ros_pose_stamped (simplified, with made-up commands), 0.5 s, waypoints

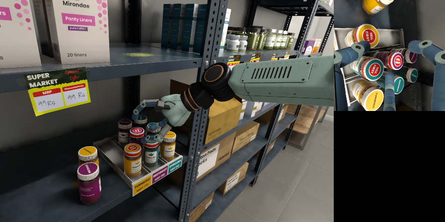R 532 153 1016, 57 49 -65, 81 -45 37, 69, tips 0 -42 147, 37 21 147, -37 22 147. Base. Camera 104 416 1295, 72 -57 -40, -59 -80 8
pose: {position: {x: 0.5317, y: 0.1535, z: 1.0165}, orientation: {x: -0.744, y: -0.524, z: -0.414, w: 0.040}}
gripper: {position: 0.0692}
thumb: {thumb_x: 0.0000, thumb_y: -0.0425, thumb_z: 0.1469}
index: {index_x: 0.0367, index_y: 0.0210, index_z: 0.1466}
middle: {middle_x: -0.0369, middle_y: 0.0220, middle_z: 0.1471}
base: {forward: 0.0000, left: 0.0000, turn_left: 0.000}

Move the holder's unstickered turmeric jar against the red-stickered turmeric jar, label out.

pose: {position: {x: 0.5374, y: 0.0574, z: 0.9970}, orientation: {x: -0.868, y: -0.280, z: -0.400, w: -0.085}}
gripper: {position: 0.0693}
thumb: {thumb_x: 0.0000, thumb_y: -0.0426, thumb_z: 0.1469}
index: {index_x: 0.0370, index_y: 0.0210, index_z: 0.1465}
middle: {middle_x: -0.0367, middle_y: 0.0217, middle_z: 0.1470}
base: {forward: 0.0001, left: 0.0000, turn_left: 0.000}
